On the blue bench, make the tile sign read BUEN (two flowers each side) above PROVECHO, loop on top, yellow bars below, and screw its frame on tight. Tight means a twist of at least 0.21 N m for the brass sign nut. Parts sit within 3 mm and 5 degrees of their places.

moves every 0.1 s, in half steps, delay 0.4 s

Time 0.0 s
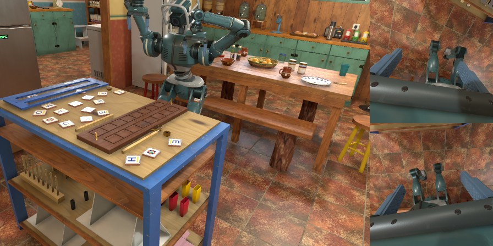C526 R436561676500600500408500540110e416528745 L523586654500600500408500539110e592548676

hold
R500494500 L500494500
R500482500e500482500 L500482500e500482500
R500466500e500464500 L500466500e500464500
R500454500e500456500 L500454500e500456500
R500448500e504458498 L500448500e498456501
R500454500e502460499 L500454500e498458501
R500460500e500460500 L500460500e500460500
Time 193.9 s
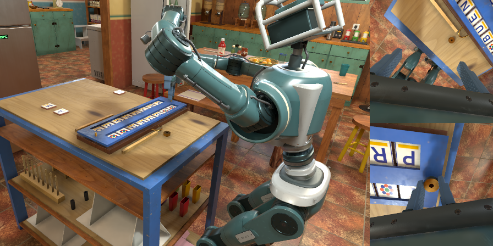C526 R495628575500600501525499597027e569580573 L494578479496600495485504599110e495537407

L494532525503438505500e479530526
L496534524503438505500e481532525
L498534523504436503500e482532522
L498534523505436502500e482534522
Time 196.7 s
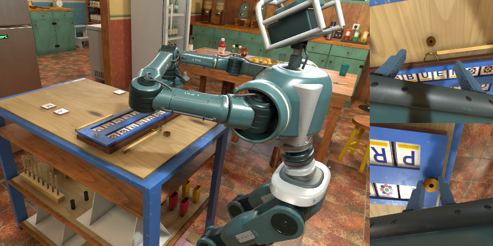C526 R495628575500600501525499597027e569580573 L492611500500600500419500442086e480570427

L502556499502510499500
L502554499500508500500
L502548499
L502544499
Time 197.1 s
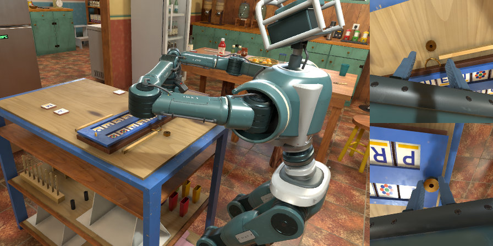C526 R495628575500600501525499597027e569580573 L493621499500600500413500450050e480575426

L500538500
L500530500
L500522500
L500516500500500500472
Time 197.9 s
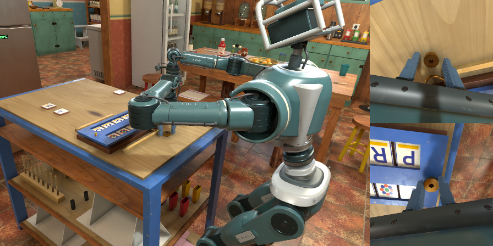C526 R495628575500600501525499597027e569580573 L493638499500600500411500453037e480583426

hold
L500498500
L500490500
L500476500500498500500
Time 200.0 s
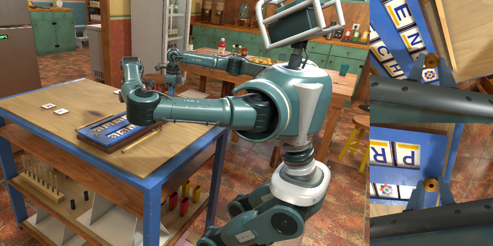C526 R495628575500600501525499597027e569580573 L457620487500600500555500417027e481575417

L439500479499420503500
L439500479498420501500
L441500479500422500500
L449498482499432503500
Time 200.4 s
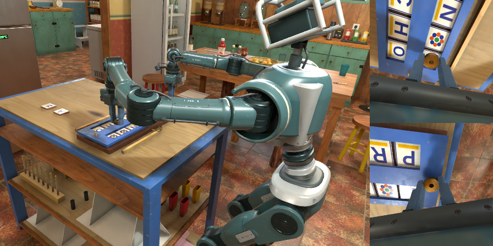C526 R495628575500600501525499597027e569580573 L443620482500600500594500465027e480575418

L460498486499446503500
L476500492500466500500
L488500494500482500500
hold
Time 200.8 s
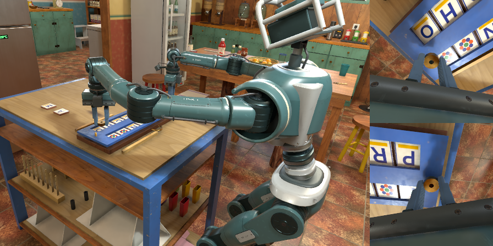C526 R495628575500600501525499597027e569580573 L431620478500600500597500523027e480575422

hold
hold
L502504495
L506508488501500502500
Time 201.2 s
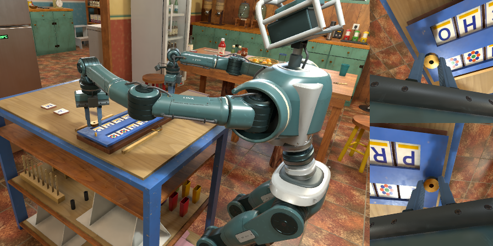C526 R495628575500600501525499597027e569580573 L427620476500600500592500539027e480574424

L508510485
L508508485
L506510490
L502512495
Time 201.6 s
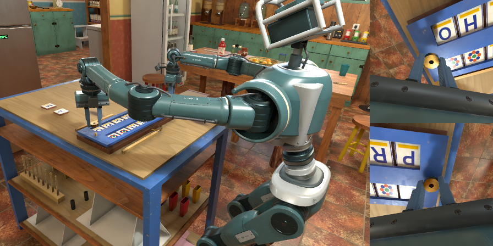C526 R495628575500600501525499597027e569580573 L428620475500600500592500539027e480575422

L500510500
L500510500
L500508500
L500508500
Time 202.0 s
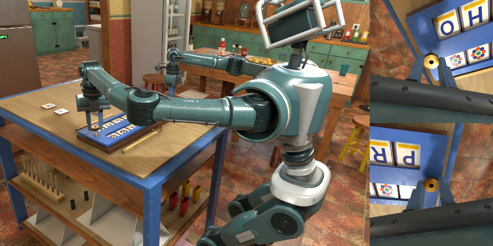C526 R495628575500600501525499597027e569580573 L429623473500600500592500539027e480576419

Le500494496
L500502500
hold
hold
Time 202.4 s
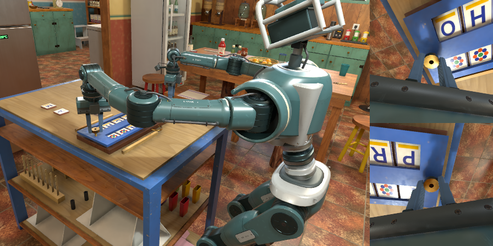C526 R495628575500600501525499597027e569580573 L429625473500600500592500539027e480577419

R500502500 L500502500
R500504500 L502504499
R500506500 L502506499
R500504500500508500500 L499504498500508500500
R500502500498546501500 L500502500500546500500
R500500500498586501500 L500502500500586500500
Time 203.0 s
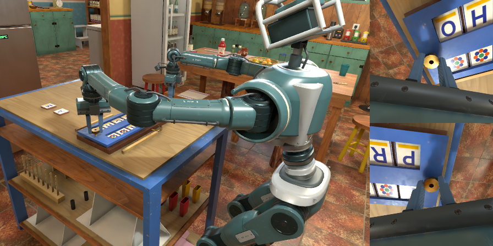C526 R495628575500600501525499597027e569580573 L429626473499600500592500539027e480577418

R500500500498604501500 L500500500500602500500
R500500500500482500500 L500498500500482500500
hold
hold
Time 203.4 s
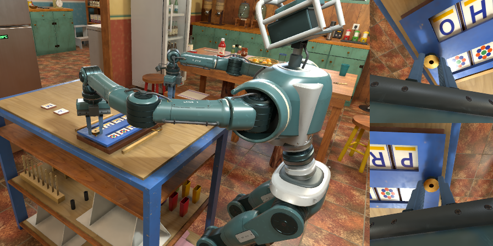C526 R495629575500600501547499588027e569581573 L429626473499600500599501516027e480577418

hold
hold
R500500500500514500500 L500498500500514500500
R500500500500526500500 L500498500500524500500
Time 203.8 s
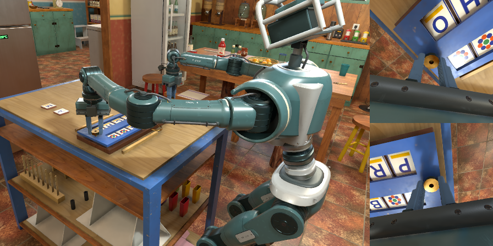C526 R495629575500600501549499587027e569580573 L429626473499600500599501514027e480577418

R500500500500518500500 L500498500500518500500
hold
hold
L500498500500516500500
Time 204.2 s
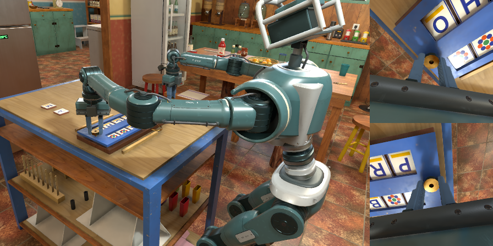C526 R495629575500600501557499582027e569580573 L429626473499600500600501505027e480577418

L500498500500530500500
L500498500500536500500
L500498500500536500500
L500498500500536500500
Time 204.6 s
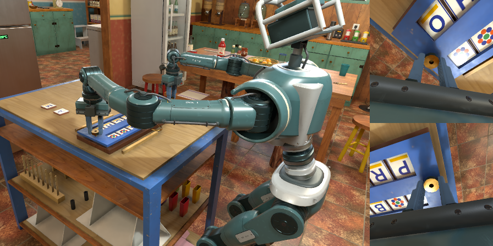C526 R495629575500600501559499581027e569580573 L429626473499600500600501501027e480577418

L500498500500536500500
L500498500500536500500
L500498500500534500500
L500498500500534500500
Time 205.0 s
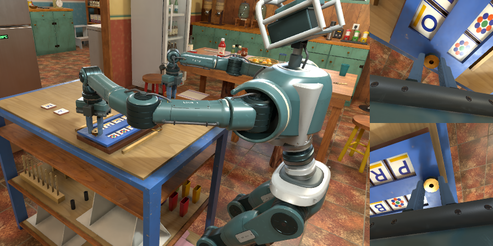C526 R495629575500600501559499581027e569580573 L429626473499600501596501474027e480578418

L500498500498536501500
L500498500498536501500
L500498500500536500500
L500498500500536500500
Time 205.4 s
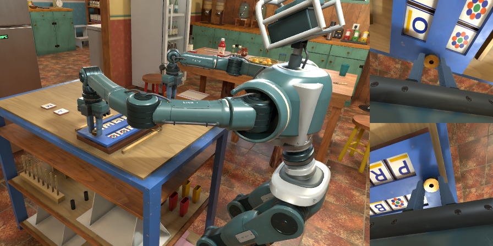C526 R495629575500600501559499581027e569580573 L429626473499600501586501449027e480578418

L500498500500534500500
L500498500500534500500
L500498500500536500500
L500498500500536500500
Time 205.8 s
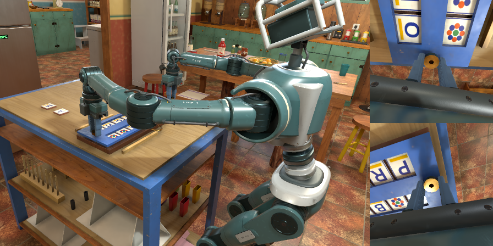C526 R495629575500600501559499581027e569580573 L429626473499600501568501427027e480578418

L502498499498536501500
L502498499498536501500
L502498499499534498500
L502498499499534498500
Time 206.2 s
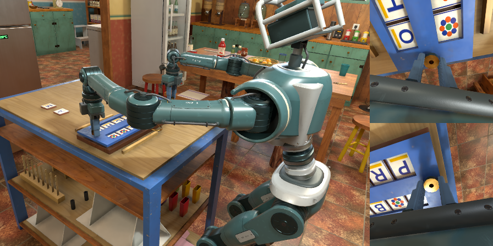C526 R495629575500600501559499581027e569580573 L429626473499600501546501411027e480578418

L502498499499536498500
L502498499499536498500
L502498499498536501500
L502498499498536501500
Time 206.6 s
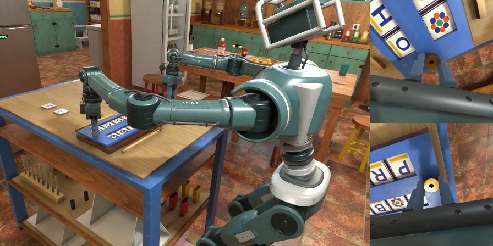C526 R495629575500600501559499581027e569580573 L429626473499600501521501402027e480578418

L502498499499534498500
L502498499499534498500
L502498499497534499500
L502498499497520499500
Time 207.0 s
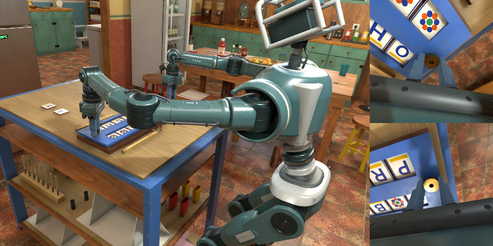C526 R495629575500600501559499581027e569580573 L429626473499600501490501401027e480578418

L502498499500506500500
hold
hold
L502498499499512498500
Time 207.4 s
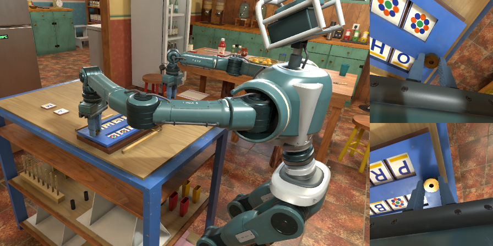C526 R495629575500600501559499581027e569580573 L429626473499600501469500405027e480578418

L502498499499524498500
L502498499500518500500
hold
hold
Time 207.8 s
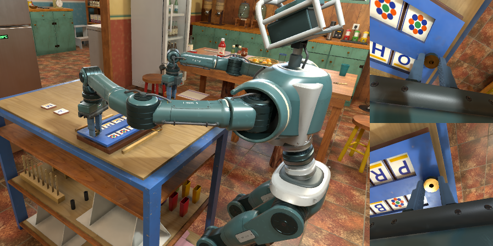C526 R495629575500600501559499581027e569580573 L429626473499600501466500406027e480578418

L500500500500500500500
hold
hold
hold
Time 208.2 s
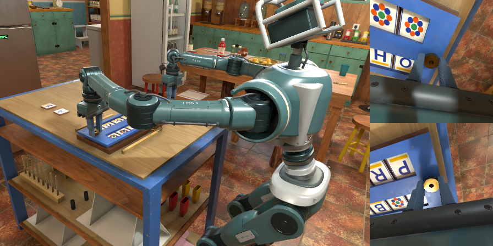C526 R495629575500600501559499581027e569580573 L429626473499600501456500410027e480578418

L500500500500500500511
hold
hold
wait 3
L500500500500500500480
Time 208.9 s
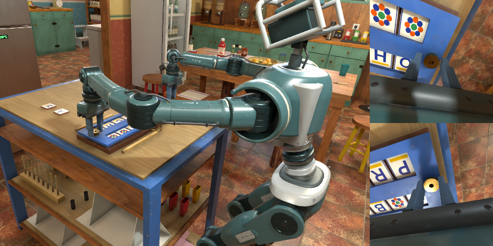C526 R495629575500600501559499581027e569580573 L429626473499600501456500410038e480578418

hold
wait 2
L500500500500504500500
L502498499500518500500
L502498499498532501500
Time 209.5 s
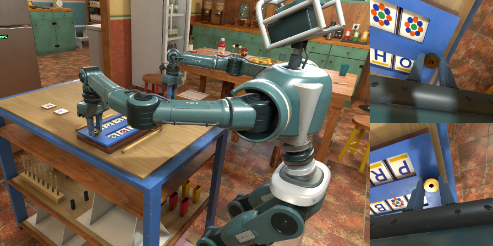C526 R495629575500600501559499581027e569580573 L429626473499600501456500410027e480578418

L502498499497536499500
L502498499499536498500
L502498499500536500500
L502498499500536500500
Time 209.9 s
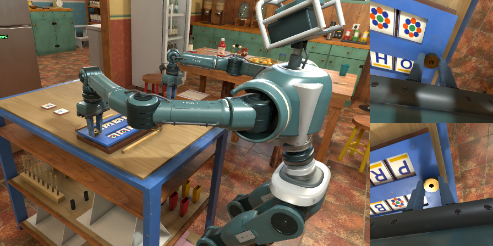C526 R495629575500600501559499581027e569580573 L429626473499600501442500419027e480578418

L502498499499536498500
L502498499497536499500
L502498499498536501500
L502498499500536500500
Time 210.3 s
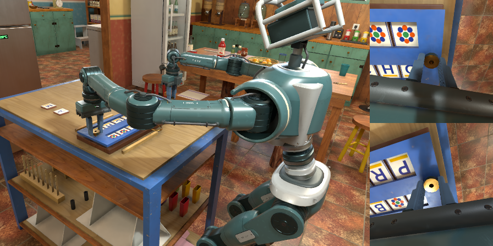C526 R495629575500600501559499581027e569580573 L429626473499600501424500435027e480578418

L502498499500536500500
L502498499500536500500
L502498499499536498500
L502498499499536498500
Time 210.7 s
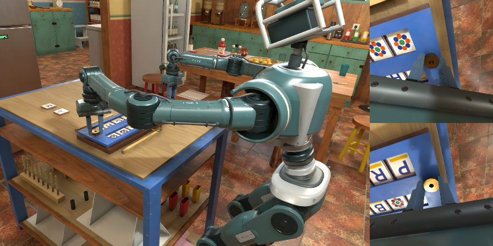C526 R495629575500600501559499581027e569580573 L429627473499600501410499457027e480578418

L500498500500536500500
L499498498500536500500
L501498497498536501500
L499498498498536501500
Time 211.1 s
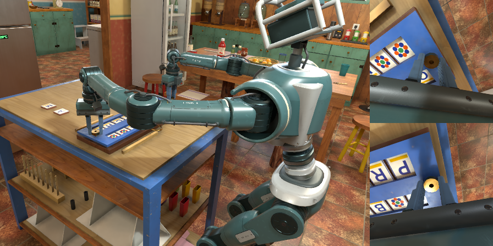C526 R495629575500600501559499581027e569580573 L429627473499600501401499484027e480578418

L499498498499536498500
L500498500500536500500
L499498498498534501500
L499498498500534500500
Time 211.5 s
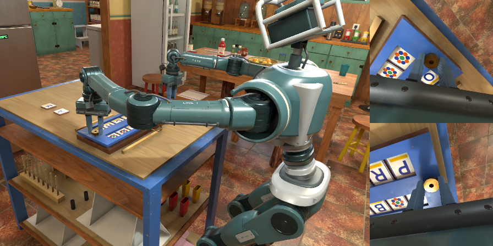C526 R495629575500600501559499581027e569580573 L429627473499600501401499512027e480578418

L499498498500536500500
L499498498498536501500
L499498498498534501500
L499498498500534500500
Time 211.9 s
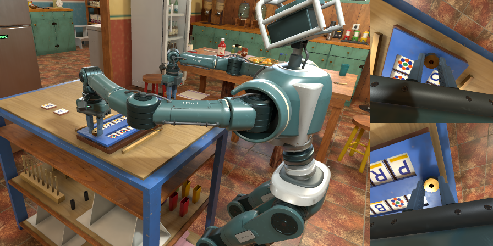C526 R495629575500600501559499581027e569580573 L429627473499600501407499538027e480578418

L499498498500536500500
L499498498498530501500
L499498498498516501500
hold
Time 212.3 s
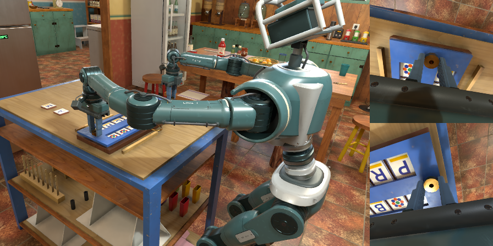C526 R495629575500600501559499581027e569580573 L429627473499600501423499564027e480578418

hold
L499498498500512500500
L499498498500524500500
L499498498498518501500
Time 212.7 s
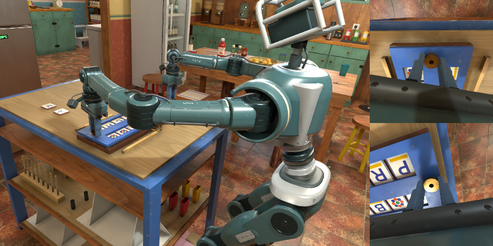C526 R495629575500600501559499581027e569580573 L429627473499600501431499572027e480578418

hold
hold
L499498498500498500511
hold
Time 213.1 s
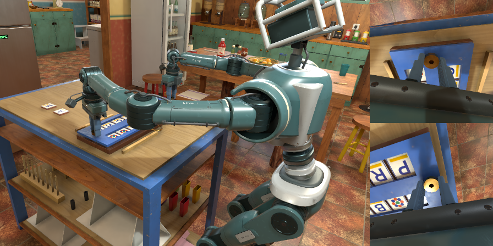C526 R495629575500600501559499581027e569580573 L429627473499600501440499580027e480578418

L500498500
hold
hold
hold
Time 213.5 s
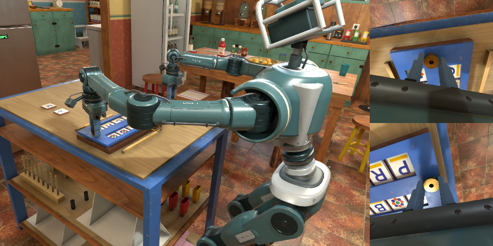C526 R495629575500600501559499581027e569580573 L429626473499600501440499580038e480578418

L500500500500500500480
hold
hold
hold
hold
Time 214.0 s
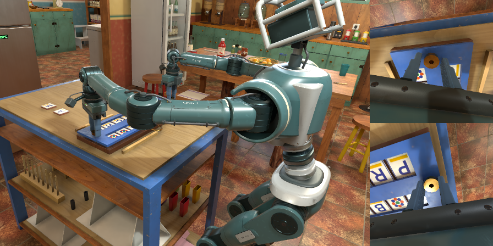C526 R495629575500600501559499581027e569580573 L429626473499600501440499580034e480578418

hold
L500500500500508500500
L500500500500522500500
L500500500500530500500
L500500500500532500500
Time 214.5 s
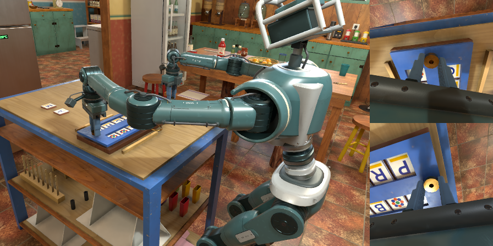C526 R495629575500600501559499581027e569580573 L429626473499600501440499580027e480578418

L500500500498532501500
L500500500498534501500
L500500500500534500500
L500500500499532498500
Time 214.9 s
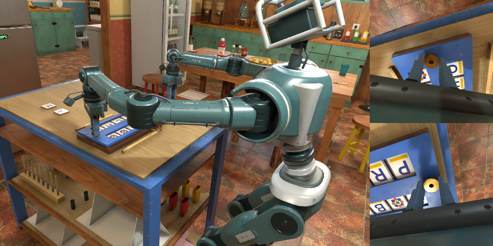C526 R495629575500600501559499581027e569580573 L429626473499600501457499590027e480578418

L500500500499532498500
L500500500500532500500
L500500500500532500500
L500500500500532500500
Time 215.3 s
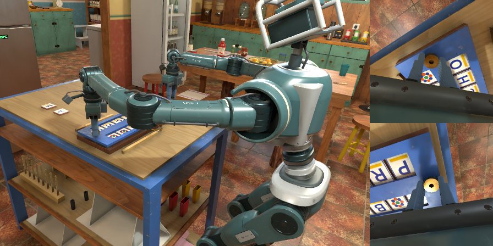C526 R495629575500600501559499581027e569580573 L429626473499600501481499598027e480578418

L500500500498532501500
L500500500500534500500
L500500500500534500500
L500500500498532501500
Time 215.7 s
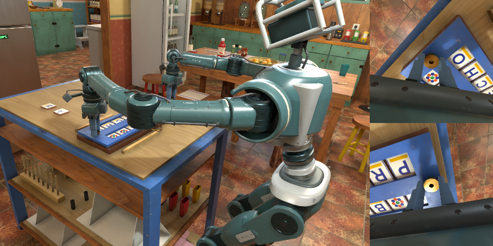C526 R495629575500600501559499581027e569580573 L429626473499600501506499600027e480578418

L500500500500532500500
L500500500500532500500
L502500499498524501500
L502500499500512500500
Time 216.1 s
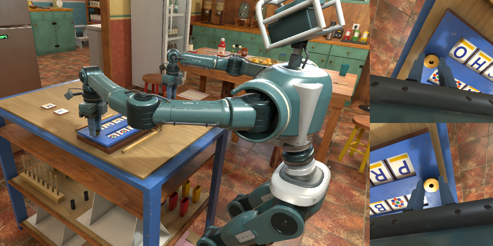C526 R495629575500600501559499581027e569580573 L429626473499600501531500595027e480578418

hold
hold
L500500500499512498500
L500500500497524499500
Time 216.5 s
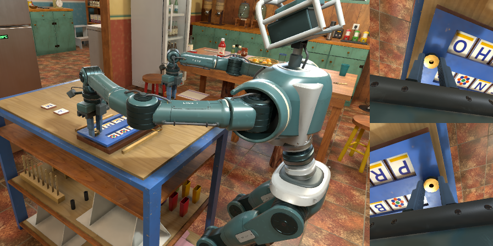C526 R495629575500600501559499581027e569580573 L429626473499600501547500588027e480578418

L500500500498518501500
L502500499500506500500
hold
hold
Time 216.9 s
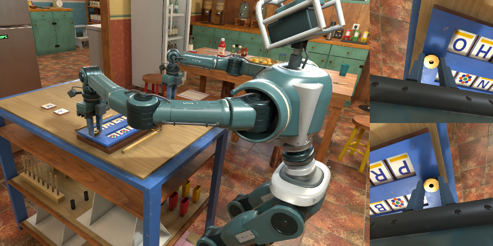C526 R495629575500600501559499581027e569580573 L429626473499600501556500583027e480578418

L500500500500500500511
hold
hold
hold
L500500500500474500500
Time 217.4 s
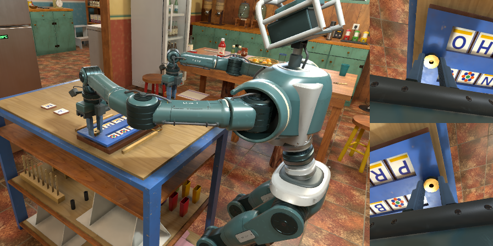C526 R495629575500600501559499581027e569580573 L429626473499600501557500582027e480578418

L500500500500428500500
L500500500500396500500e500494500
L500500500500386500500
L500500500501386502500
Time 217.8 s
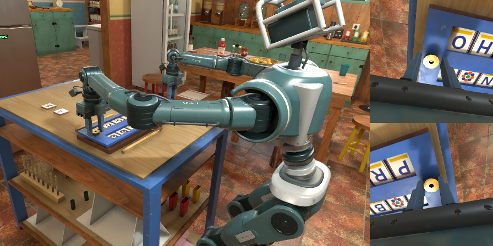C526 R495629575500600501559499581027e569580573 L429626473499600501555500583038e480578418

L500502500501384502500
L500500500502386499500
L500500500502386499500
L500500500500386500500
